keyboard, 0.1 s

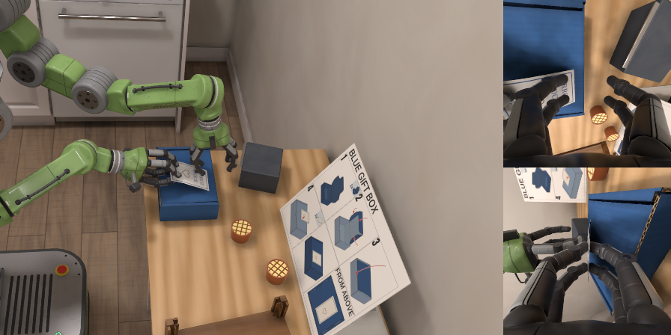R -40 1156 1081, 90 34 26, -33 94 -9, 0, tips 19 -3 146, 18 8 147, -18 7 146, -18 -5 146. L 66 1153 1115, 19 98 -1, 97 -19 15, 57, tips 18 37 146, 18 -37 147, -18 -37 147, -18 36 146. Base. Camera 1264, 10 71 69, 99 -14 0

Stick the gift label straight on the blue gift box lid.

R> d1 f1 w1 j1 L> f4 s2
